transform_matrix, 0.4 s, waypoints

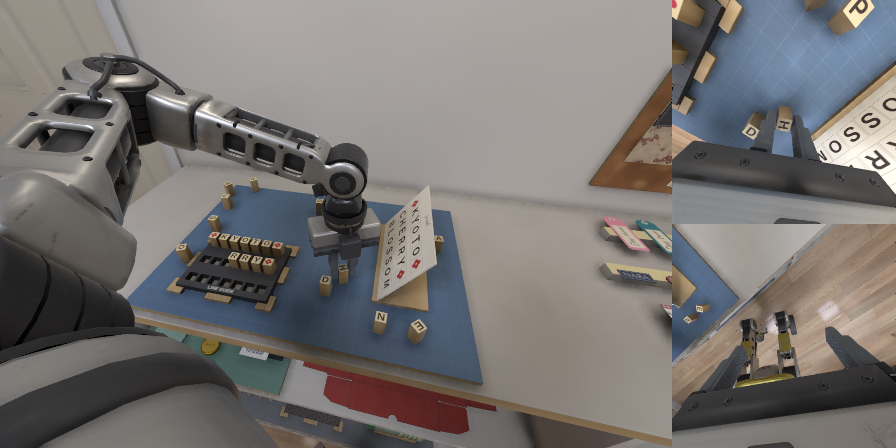R 290 -170 264, 0 0 -100, 0 -100 0, 110. L 372 235 47, 0 0 -100, 79 -62 0, 22. Base. Head 37 40. Camera 108 51 432, 61 46 -65, 60 -80 0
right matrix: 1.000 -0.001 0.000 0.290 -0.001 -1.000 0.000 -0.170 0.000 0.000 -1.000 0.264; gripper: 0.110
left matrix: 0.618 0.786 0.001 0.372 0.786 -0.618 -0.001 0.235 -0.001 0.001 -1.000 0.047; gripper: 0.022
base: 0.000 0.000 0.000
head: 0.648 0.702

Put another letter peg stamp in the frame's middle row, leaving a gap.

right matrix: 1.000 -0.001 0.000 0.290 -0.001 -1.000 0.001 -0.170 0.000 -0.001 -1.000 0.264
left matrix: 0.618 0.786 0.002 0.372 0.786 -0.618 -0.001 0.235 0.000 0.002 -1.000 0.054; gripper: 0.000
